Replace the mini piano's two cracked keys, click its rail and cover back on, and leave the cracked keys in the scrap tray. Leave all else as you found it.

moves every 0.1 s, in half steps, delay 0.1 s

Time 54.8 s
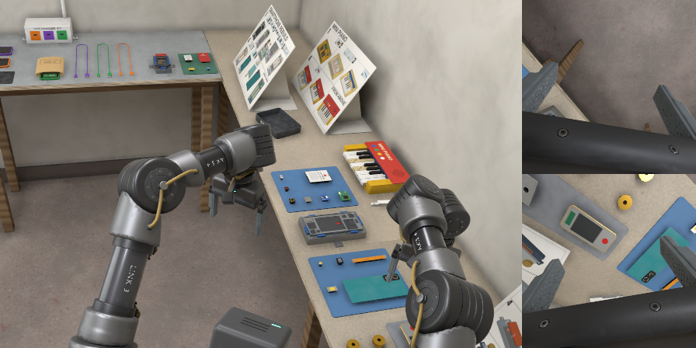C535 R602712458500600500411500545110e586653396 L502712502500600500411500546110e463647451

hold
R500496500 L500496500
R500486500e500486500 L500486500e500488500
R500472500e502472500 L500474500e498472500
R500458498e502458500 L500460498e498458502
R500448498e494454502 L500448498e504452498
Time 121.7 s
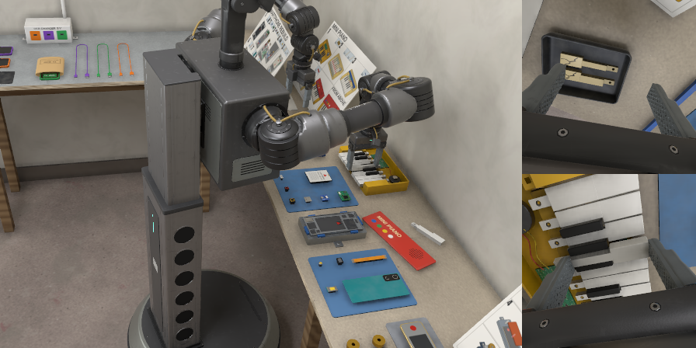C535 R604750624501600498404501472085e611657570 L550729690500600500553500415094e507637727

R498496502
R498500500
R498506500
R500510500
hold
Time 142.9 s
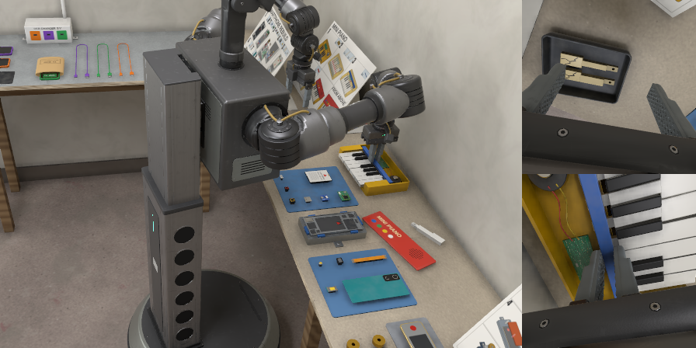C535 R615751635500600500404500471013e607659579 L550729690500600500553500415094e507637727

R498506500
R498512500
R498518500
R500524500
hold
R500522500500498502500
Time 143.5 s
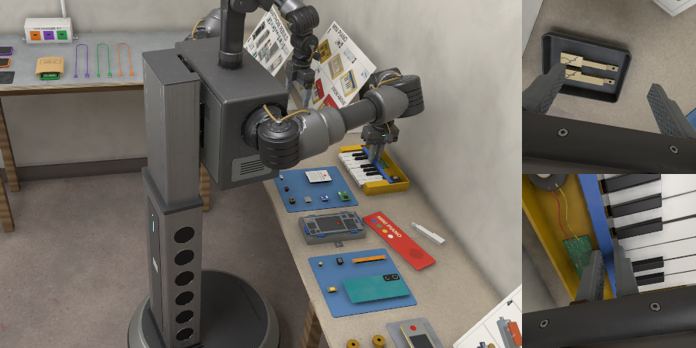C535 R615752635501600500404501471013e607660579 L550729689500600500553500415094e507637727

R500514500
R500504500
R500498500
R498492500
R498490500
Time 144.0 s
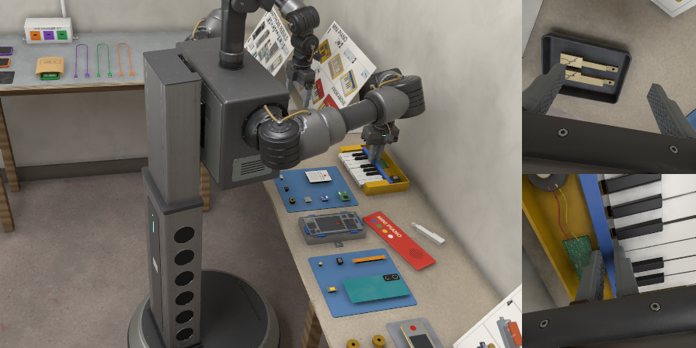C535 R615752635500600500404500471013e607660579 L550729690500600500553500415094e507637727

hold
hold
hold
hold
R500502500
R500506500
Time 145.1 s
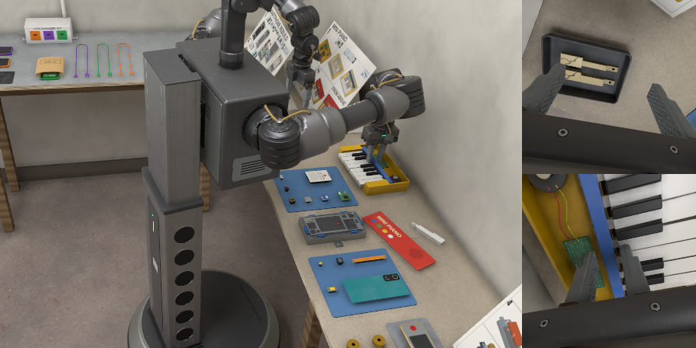C535 R615752635500600500405500470030e608660578 L550729690500600500553500415094e507637727

R500498500500500500540
R500482498500500500540
R498464492500498500540
R499456464500496500532e511456464
R499458432500492500500e525456433
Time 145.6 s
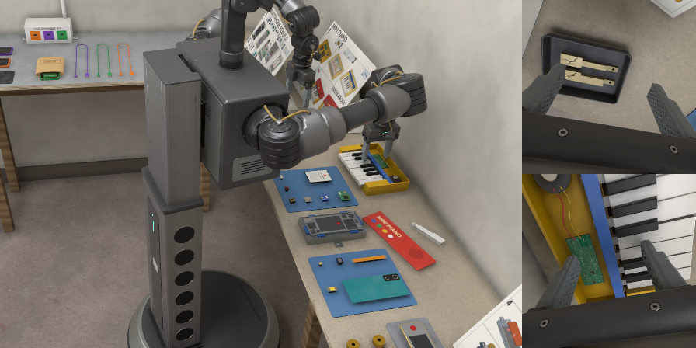C535 R615747634500600500405500469070e608658577 L550729690500600500553500415094e507637727

R498472404500492500500e536468405
R499488388500490502500e536482397
R499498384500490502500
R497502384498490502500
R497500386498490500500
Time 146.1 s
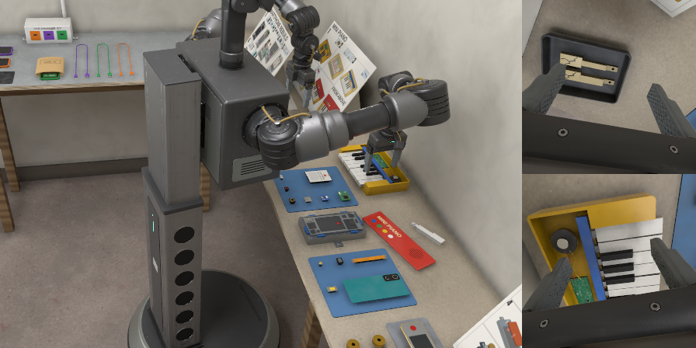C535 R614743610500600501407500462090e615650556 L550729690500600500553500415094e507637727

R499500384498490500500
R499500384500490500500
R497500384500490502500e501496390
R497500386500490502500e495498388
R499500388498490500500e488498391
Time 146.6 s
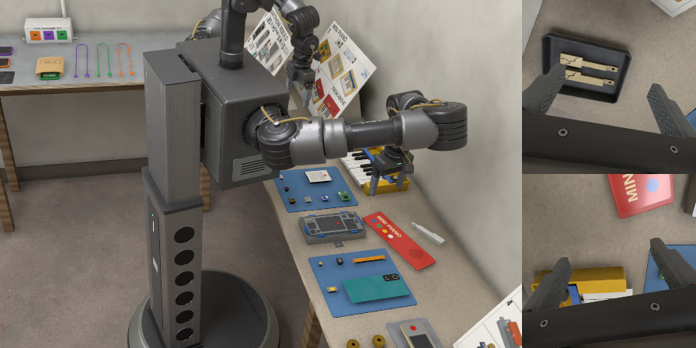C535 R614743581500600501411500454090e618650528 L550729690500600500553500415094e507637727

R498506392498490500500e484506395
R498510402500492500500e480510403
R499518426500494500500
R500522454500496500500
R499516478
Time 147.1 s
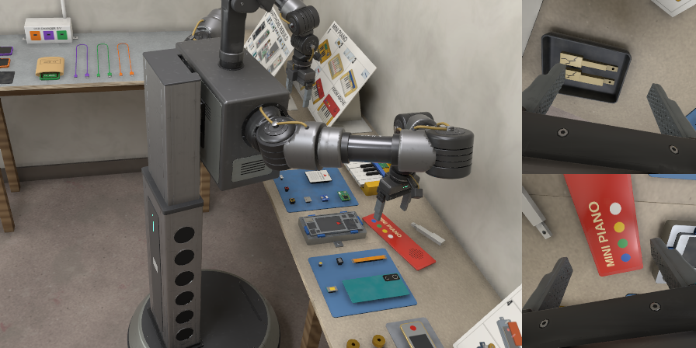C535 R613745558500600501414501448090e614651503 L550729689500600500553500415094e507637727

hold
hold
hold
hold
R506510490
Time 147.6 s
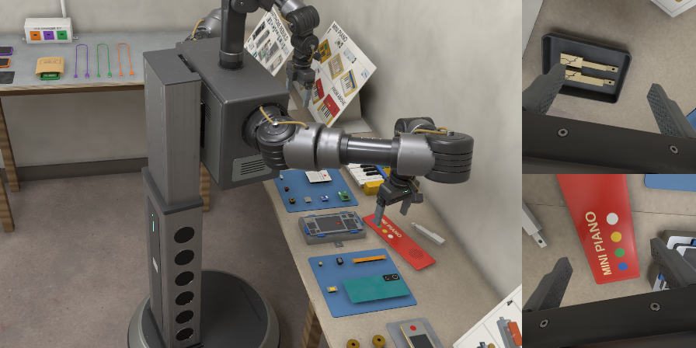C535 R613747556500600500415500448090e614653501 L550729690500600500553500415094e507637727

R515520481498498500500
R517534475
R515542477
R509542484
R504534494
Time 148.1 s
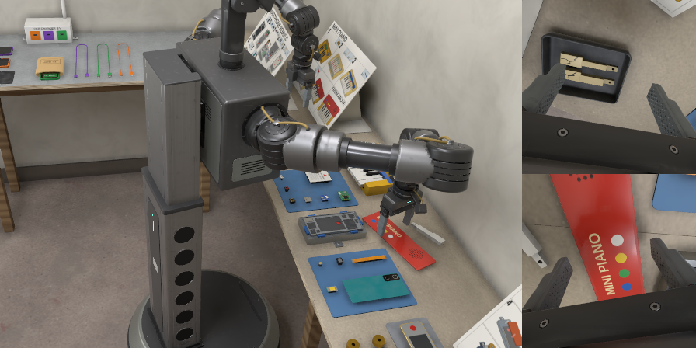C535 R616754552500600499415500447090e614657498 L550729690500600500553500415094e507637727

R502522502
R500512502
hold
hold
R500500500500500500460
R500500500500500500460
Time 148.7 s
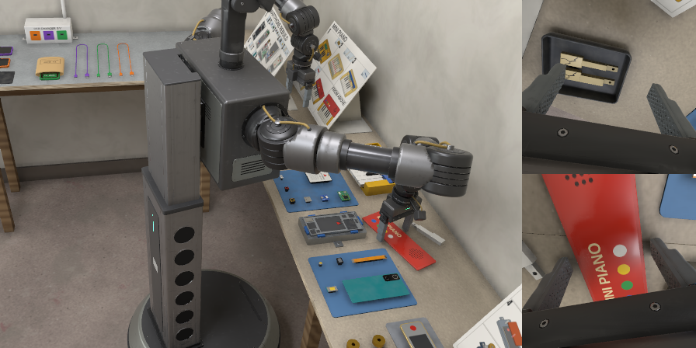C535 R617758552500600500415500447090e614661498 L550729690500600500553500415094e507637727

R498500500500500500460
R498500500500500500460
R500500500500500500490
R500500500500500500490
R500498500500500500490
R500494500
R500488500
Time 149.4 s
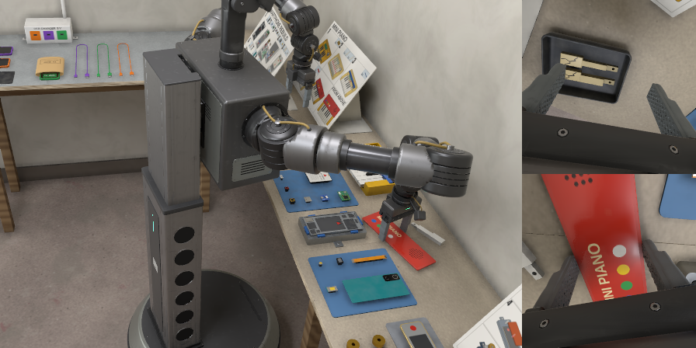C535 R617758552500600500415500447073e614661498 L550729690500600500553500415094e507637727

R500478500
R500468500
R498462500
R498464500e494472496
R500476500
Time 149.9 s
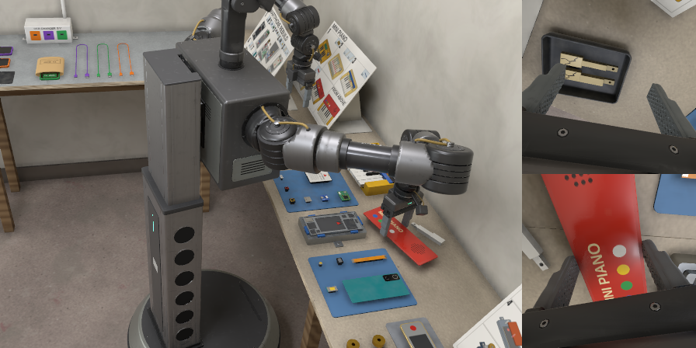C535 R617752552500600500415500447073e613657497 L550729690500600500553500415094e507637727

hold
hold
hold
R499494520500502500500
R500486542500504500500
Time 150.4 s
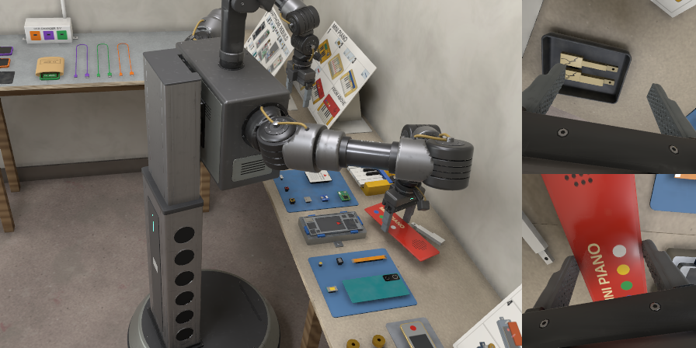C535 R617749552500600500415500447073e613655497 L550729690500600500553500415094e507637727

R503478574500506500500
R504472596500508500500
R505468610500508500500
R505468616500510500500e514476609
R503472616500510500500e505474612
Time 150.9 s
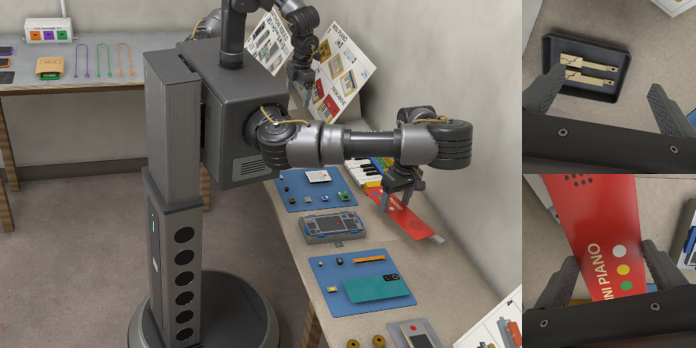C535 R618744570500600499412500452073e617651514 L550729690500600500553500415094e507637727

R503474618502510500500
R505476618502508500500
R505480620502508500500
R505484618500510498500
R505488618500510498500
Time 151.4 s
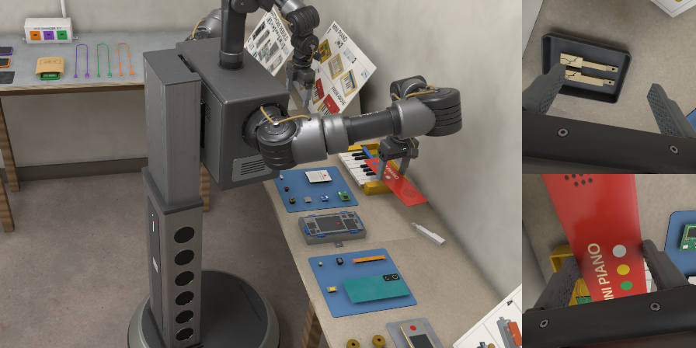C535 R619738599499600500409499459073e617647542 L550729690500600500553500415094e507637727

R503490620500510498500e467498619
R503494618502508500500
R505508612502508498500
R506524598500508498500
R503538566500506498500
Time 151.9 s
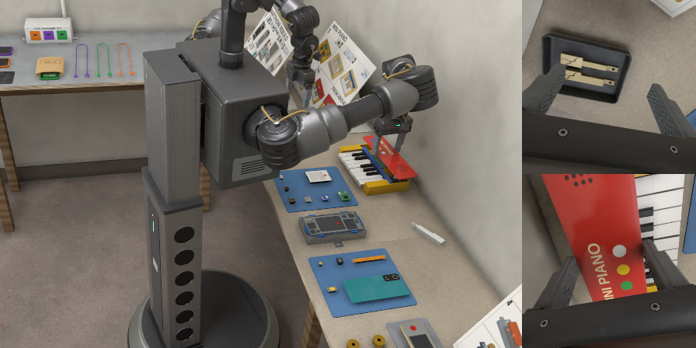C535 R620736628499600500406499466073e609649571 L550729690500600500553500415094e507637727

R503540532
R502528506502502500500
hold
hold
R500500500
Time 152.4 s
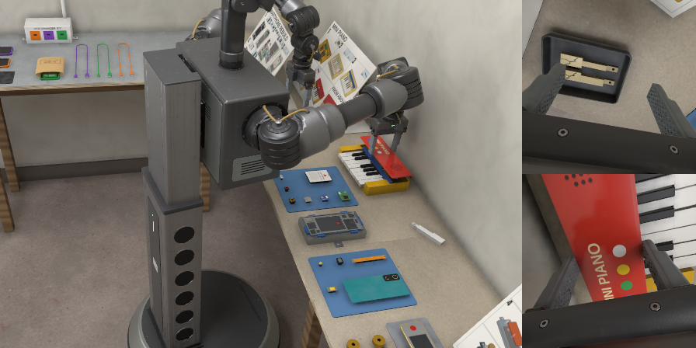C535 R621743637500600500405500470073e605655581 L550729690500600500553500415094e507637727

hold
hold
R502508498
R502516500
R502520500
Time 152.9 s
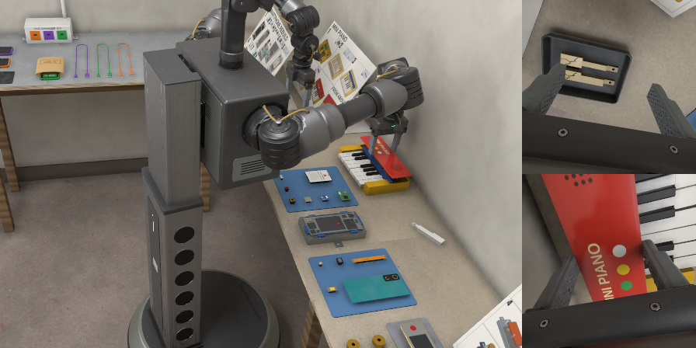C535 R621744637500600500405500470073e605655581 L550729690500600500553500415094e507637727

R500520500
R500518500500500498500
R500514500
R500510500
R500508500
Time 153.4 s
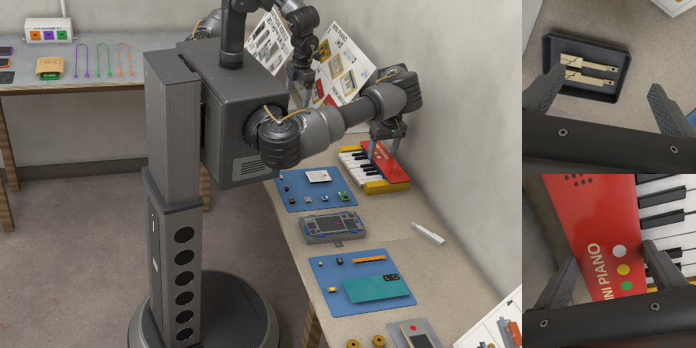C535 R621749637500600500405500470073e606659581 L550729690500600500553500415094e507637727

R500506500
hold
R500502500500500500500
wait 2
R500508500
R500512500
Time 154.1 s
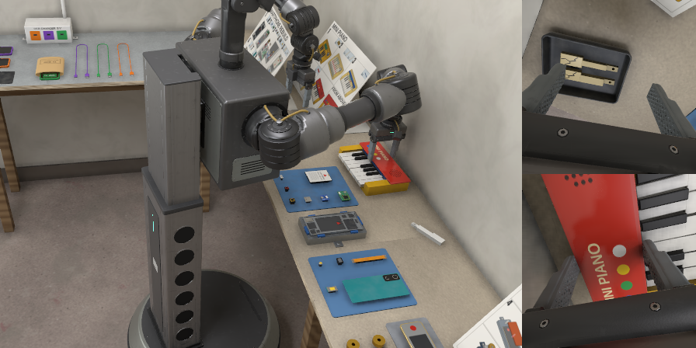C535 R621750637500600500405500470073e605659582 L550729690500600500553500415094e507637727

R500518500
R500524500
hold
hold
R500514500
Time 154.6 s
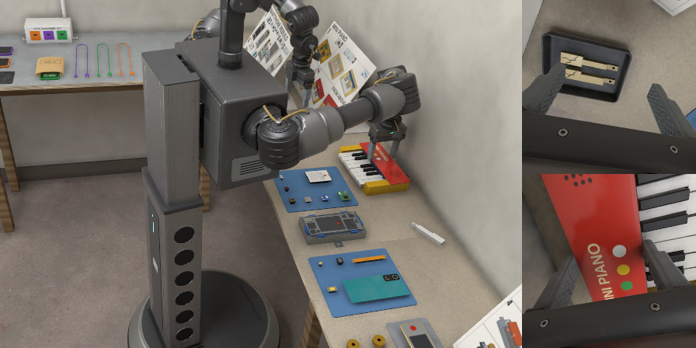C535 R621750637501600500405501470073e605660582 L549729689500600500553500415094e507637727

R500506500
R500498500
R500492500
R500490500
hold
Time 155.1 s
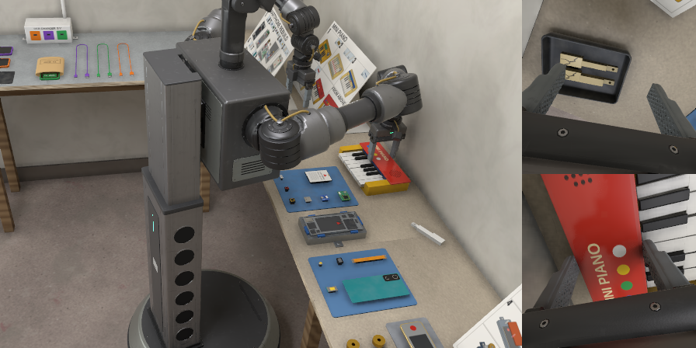C535 R621750637500600500405500470073e606660581 L550729690500600500553500415094e507637727

hold
hold
hold
R498502500
R498506500
hold
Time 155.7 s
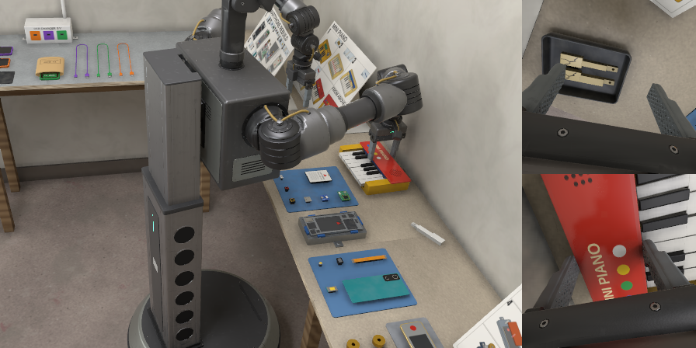C535 R621749638501600500405501470073e606659581 L550729690500600500553500415094e507637727

R500500498500500500517
hold
hold
hold
R498496500500500500520
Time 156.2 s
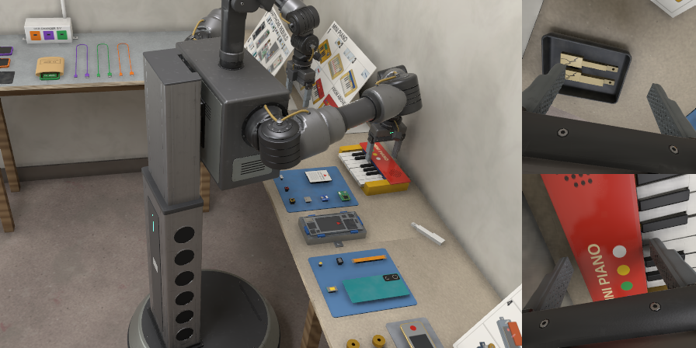C535 R621750637500600500405500470090e606660581 L550729690500600500553500415094e507637727

R498480498
R496458492e500464490
R483442465
R473432437e523432431
R477428417e524424413
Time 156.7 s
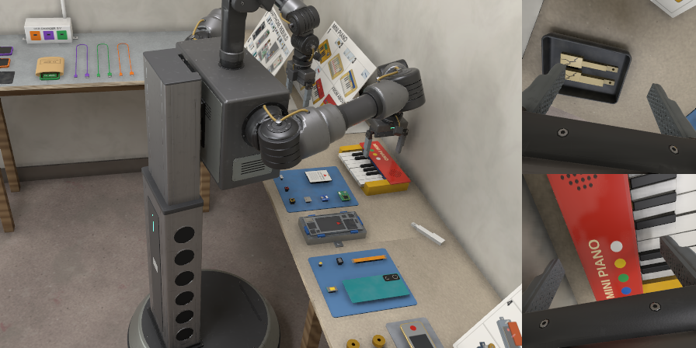C535 R620743635501600500405501470110e607654578 L550729690500600500553500415094e507637727

R492424412500500502500e516424413
R509418420e507430418
R521418433e495428434
R524438451e492444452
R517466465e495468468
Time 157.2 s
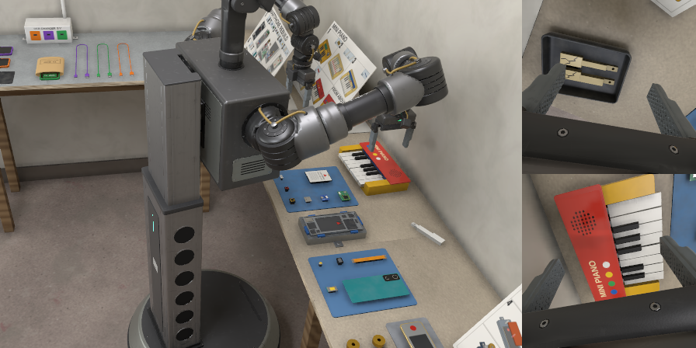C535 R619724616500600500405501470110e610636558 L550729690500600500553500415094e507637727

R509488480
hold
hold
hold
hold
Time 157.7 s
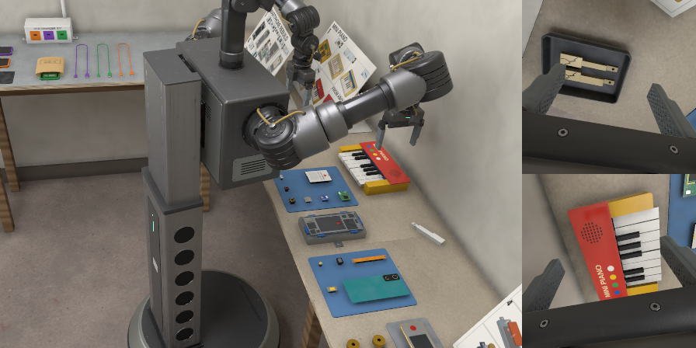C535 R621720611500600500405500470110e609632553 L550729690500600500553500415094e507637727

hold
hold
hold
hold
hold
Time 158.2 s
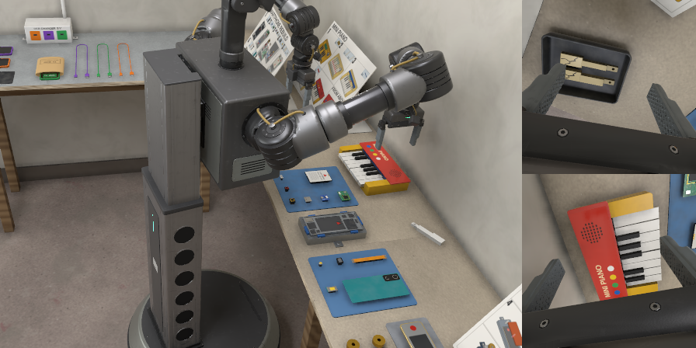C535 R621720611500600500405500470110e609632553 L550729690500600500553500415094e507637727

hold
hold
hold
hold
hold
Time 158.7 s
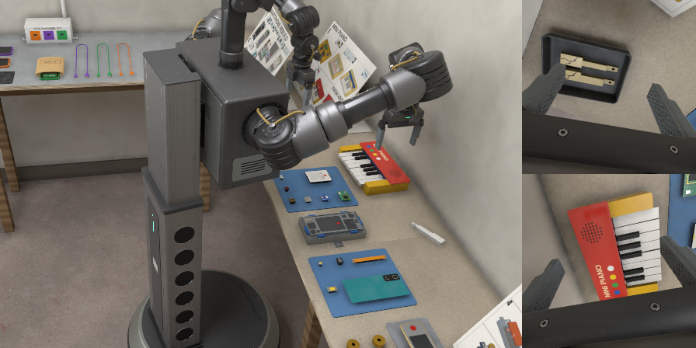C535 R621720611500600500405500470110e609632553 L550729690500600500553500415094e507637727

done
